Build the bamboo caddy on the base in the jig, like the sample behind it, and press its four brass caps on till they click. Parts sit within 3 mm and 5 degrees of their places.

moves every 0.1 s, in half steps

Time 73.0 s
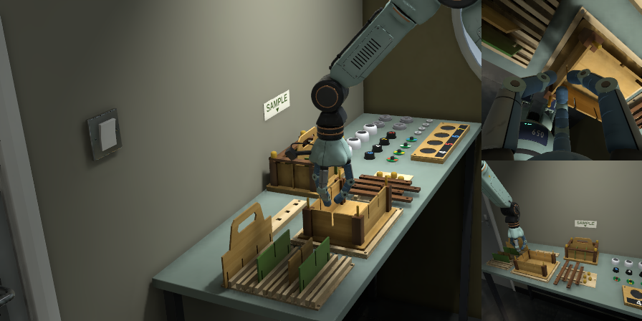C521 R539661605498600499544502590016t500484647i514508647m486508647e603540588

R450514418501468497500
R449522416502468499500
R448522414502466499500
R453520419499468498500
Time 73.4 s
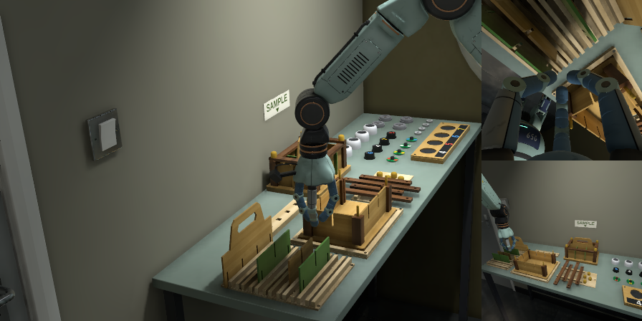C521 R528664587500600500520500598016t500484647i514508647m486508647e594545581

R456520426499472498500
R464516442500478500500
R477510462500484500500
R488506481
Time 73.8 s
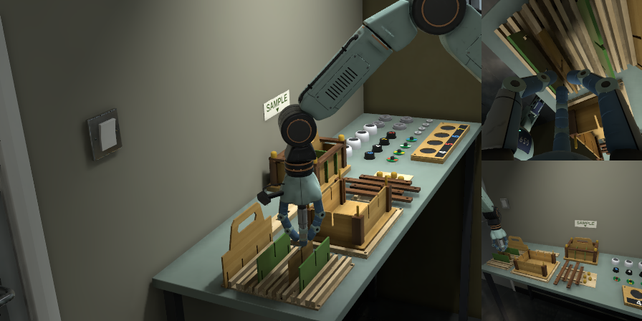C521 R520668574501600501502499600016t500484647i514508647m486508647e587551576

R496502493
hold
hold
R500502500
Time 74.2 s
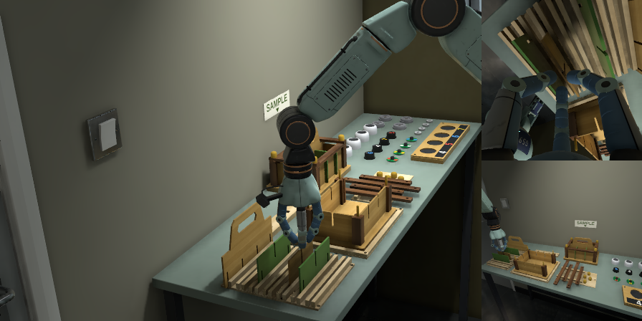C521 R520668573501600500502500600016t500484647i514508647m486508647e587551575

R500508500
R500516500500498500500
R500526500
R501532502
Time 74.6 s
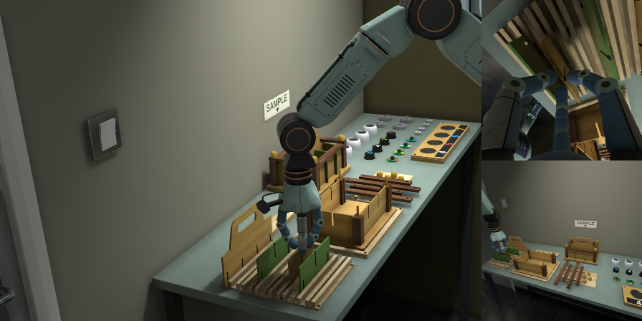C521 R520672573501600500501500600016t500484647i514508647m486508647e585552575

R501528502
R500520500
hold
R500504500
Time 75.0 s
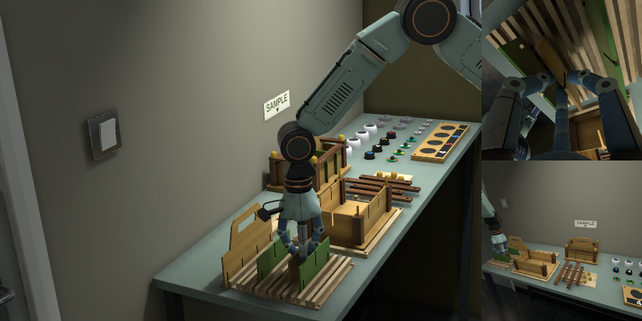C521 R520676573501600500501500600016t500484647i514508647m486508647e583555576

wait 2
Rt500505500i495497500m504497500
hold
Rt500505500i495497500m505497500
Rt500505500i495496499m505497500
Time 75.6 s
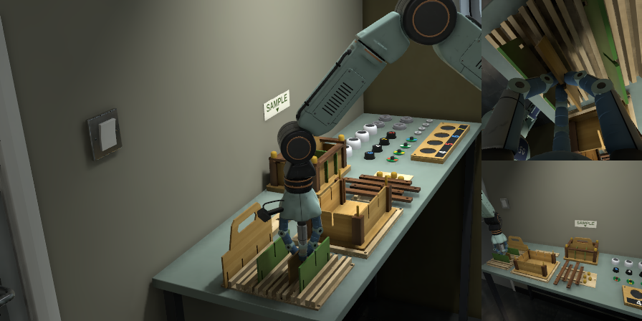C521 R520676573501600500501500600008t500488647i510506648m489506647e583555576

Rt500501500i499499499m505497500
Rt500499500m506497500
Rt500505498i492495496m506498497
Rt500511495i485491492m512494492
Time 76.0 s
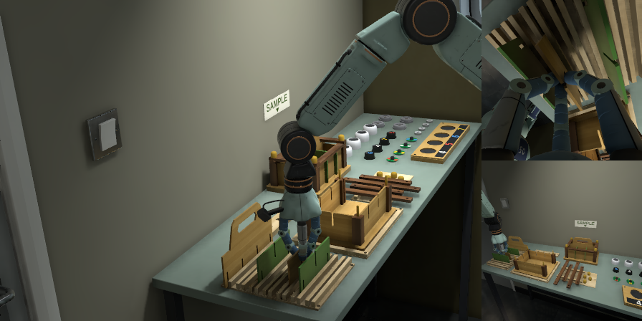C521 R520676573501600500501500600004t500490647i511506647m493503648e583555576

Rt500516491i479488486m518491486
Ri478488485m518491486
R500498500
R500484500i479488486
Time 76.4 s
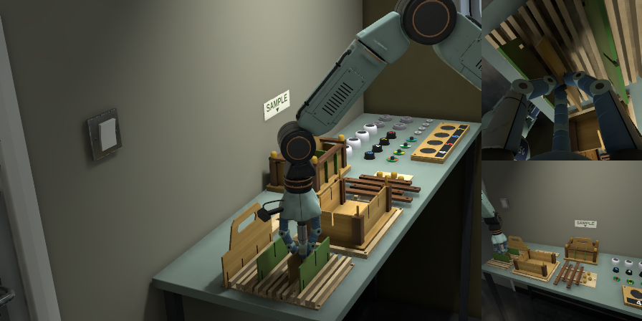C521 R520676573501600500501500600000t500493646i509505647m494502646e583555576

R500466500t500513493
R504436503500504500500
R509412513500510500500t500513492
R526414543501526502500
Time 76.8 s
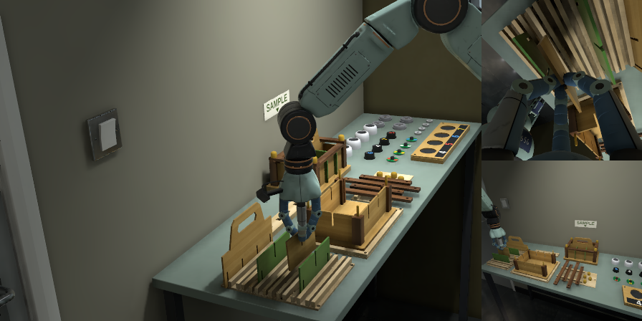C521 R520663574500600500504500600000t500493646i509505647m494502646e590548576

R543428572501542502500
R554450591503554501500
R560462602503562501500
R560470602503562501500
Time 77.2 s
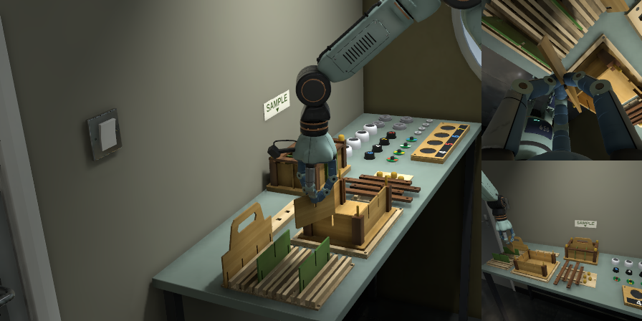C521 R531651593499600502542499591000t500493645i509505647m494502646e603539582

R560472602504562503500
R561470604504564503500
R563470605502564504500
R563470605502564504500
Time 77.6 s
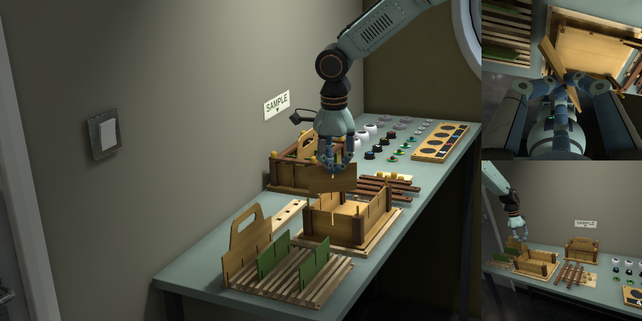C521 R544644616497600503579500561000t500493645i509505647m494502646e614534587

R561470604502562504500
R562470606502564504500
R561474604502562504500
R560488602502560504500
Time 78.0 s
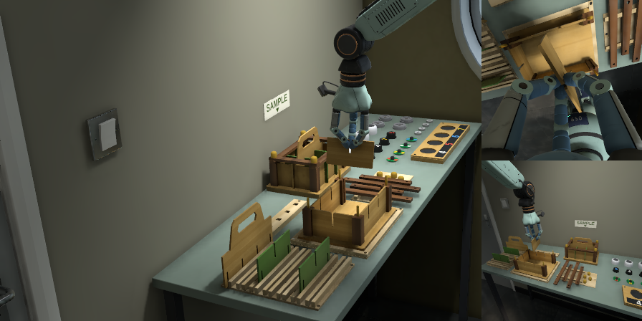C521 R558638639496600505598503517000t500493645i509505647m494502646e621532590

R553510592502556504500
R535550561504538503500
R514580529503516501500
R504570509502504499500
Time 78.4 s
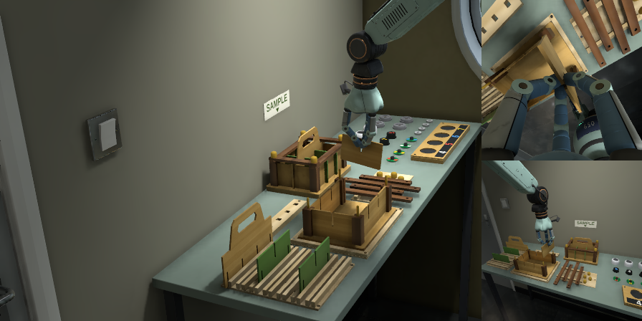C521 R566647652495600507599505489000t500493645i509506647m494502646e619535597

R501546502
R499522498
hold
hold
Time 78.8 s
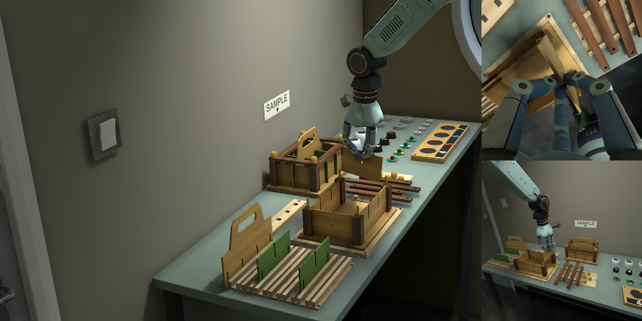C521 R566653653496600508599505488000t500493645i509506647m494502646e616537599

R500500500
hold
R499508498503492496500
R498514496504484496500
R501514497504488498500
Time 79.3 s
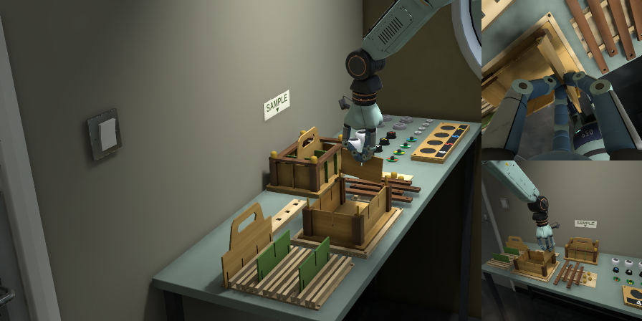C521 R566655652497600509600503494000t500493645i509506647m494502646e615537599

R503512496504494503500
R506508495
R510504493501498502500
R511502490501494502500
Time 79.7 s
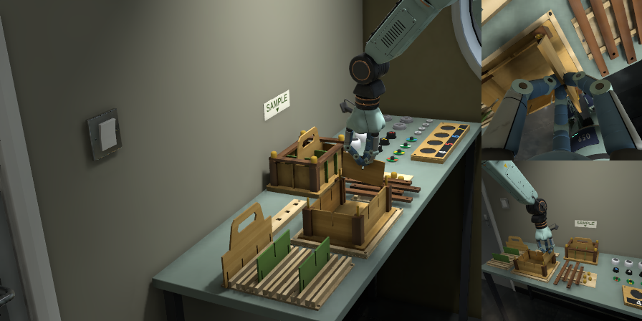C521 R567657651495599511600505497000t500493645i509506647m494502646e616536599

R509502491500492500500
R507502492499492498500
R503502496499494498500
R497504499497496495500
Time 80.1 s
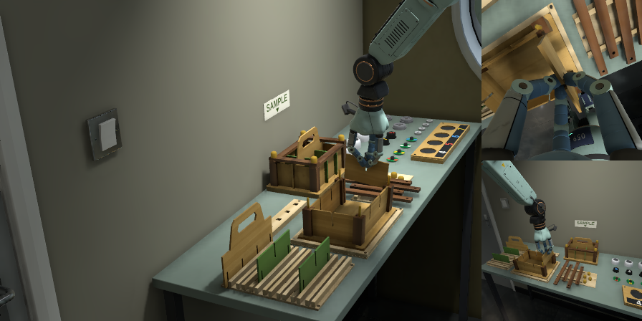C521 R568657650495599510600505503000t500493645i509506647m494502646e617536598

R495506503496498491500
R493506504494500492500
R491506504494500492500
R491508504496500493500
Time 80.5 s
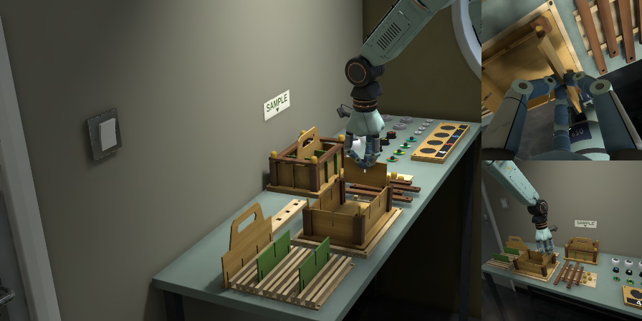C521 R567658650501600506600498504000t500493645i509506647m494502646e613538601

R490510507497500495500
R494510505
R498512501
R500514500
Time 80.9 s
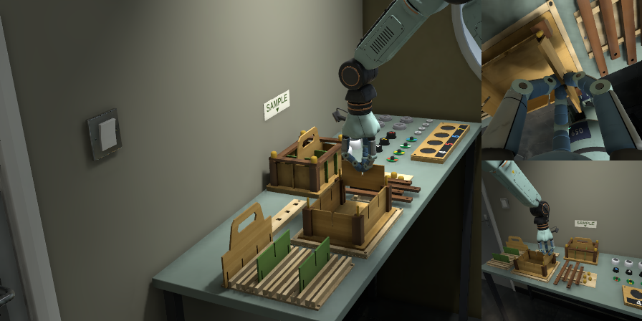C521 R566661651504600505600496504000t500493645i509506647m494502646e611541603

R500518500
R500526500
R500532500
R500536500
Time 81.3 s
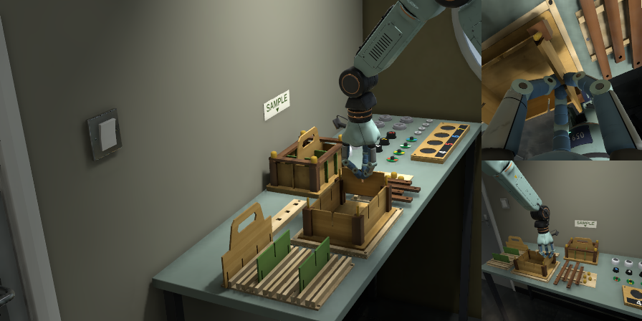C521 R566666651504600505600496504000t500493645i509506647m494502646e608543605

R500536500
R500530500
R500522500
R500514500
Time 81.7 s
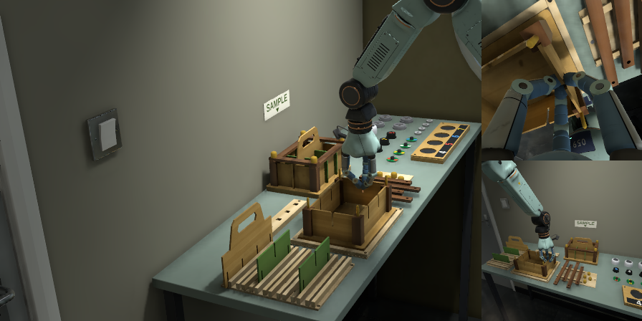C521 R566673651504600505600496504000t500493645i509506647m494502646e606546607

R500508500
R500504500
hold
Ri480487486
hold
Rt500510494i484490490m513494491
R500500500t500503498i494497497m505498497
Rt500499500i501501500m499501500
R500500500t500497500i503502500m498502500
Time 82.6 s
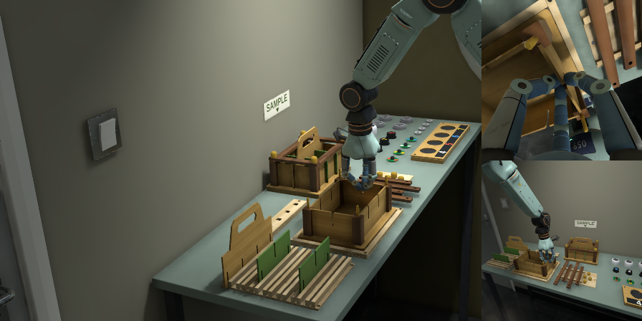C521 R566674651504600505600496504002t500491646i510506647m493502646e605546608

Rt500495500i504502500m496503500
Rt500495500i504502499m494504500
Rt500496501m495504501
Rt500497501i501500500
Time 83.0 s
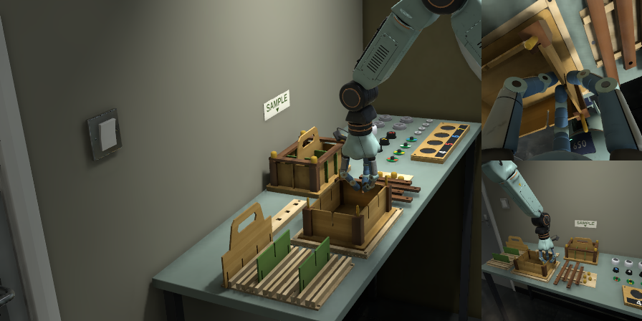C521 R566674651504600505600496504013t500486646i514509647m488506646e605546608

R500492500
R500478500m499501500
R499452498
R496424496499498498500
